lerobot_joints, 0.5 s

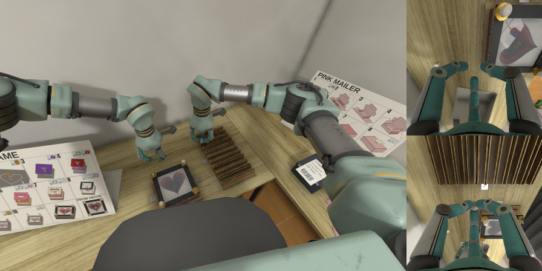R joints 79 22 -90 87 -132 103 49, 532 -84 131, 0 0 -100, -96 26 0, 9, tips 0 -11 146, 11 6 146, -12 7 146. L joints 98 22 -124 98 -105 69 -81, 491 111 109, -1 0 -100, -71 -71 0, 28, tips 0 22 146, 19 -11 147, -19 -11 147. Torso joints 387. Base. Camera 103 -13 668, 63 -11 -77, -17 -98 0
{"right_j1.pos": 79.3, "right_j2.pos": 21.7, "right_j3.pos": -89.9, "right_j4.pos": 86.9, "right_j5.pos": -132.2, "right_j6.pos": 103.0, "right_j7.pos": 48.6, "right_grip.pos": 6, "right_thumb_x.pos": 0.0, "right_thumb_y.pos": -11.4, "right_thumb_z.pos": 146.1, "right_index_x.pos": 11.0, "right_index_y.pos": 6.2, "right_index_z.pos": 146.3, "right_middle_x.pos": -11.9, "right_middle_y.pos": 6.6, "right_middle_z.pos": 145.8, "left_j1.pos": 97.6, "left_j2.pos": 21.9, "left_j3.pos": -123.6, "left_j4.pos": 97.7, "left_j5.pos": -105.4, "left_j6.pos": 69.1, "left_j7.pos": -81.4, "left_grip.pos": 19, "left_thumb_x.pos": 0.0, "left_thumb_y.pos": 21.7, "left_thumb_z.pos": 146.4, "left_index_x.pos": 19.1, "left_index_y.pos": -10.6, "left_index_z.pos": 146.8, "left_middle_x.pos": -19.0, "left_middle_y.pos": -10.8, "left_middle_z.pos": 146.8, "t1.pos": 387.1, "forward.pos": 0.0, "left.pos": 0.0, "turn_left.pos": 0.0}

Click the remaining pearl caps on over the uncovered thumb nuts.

{"right_j1.pos": 79.3, "right_j2.pos": 21.8, "right_j3.pos": -89.9, "right_j4.pos": 86.9, "right_j5.pos": -132.1, "right_j6.pos": 103.0, "right_j7.pos": 48.7, "right_grip.pos": 0, "right_thumb_x.pos": 0.0, "right_thumb_y.pos": -5.6, "right_thumb_z.pos": 143.3, "right_index_x.pos": 3.9, "right_index_y.pos": 3.1, "right_index_z.pos": 142.3, "right_middle_x.pos": -4.1, "right_middle_y.pos": 2.7, "right_middle_z.pos": 141.2, "left_j1.pos": 90.5, "left_j2.pos": 20.4, "left_j3.pos": -122.8, "left_j4.pos": 64.9, "left_j5.pos": -94.5, "left_j6.pos": 71.6, "left_j7.pos": -114.6, "left_grip.pos": 19, "left_thumb_x.pos": 0.0, "left_thumb_y.pos": 21.0, "left_thumb_z.pos": 146.6, "left_index_x.pos": 19.1, "left_index_y.pos": -10.5, "left_index_z.pos": 146.9, "left_middle_x.pos": -19.0, "left_middle_y.pos": -10.7, "left_middle_z.pos": 146.9, "t1.pos": 387.1, "forward.pos": 0.0, "left.pos": 0.0, "turn_left.pos": 0.0}
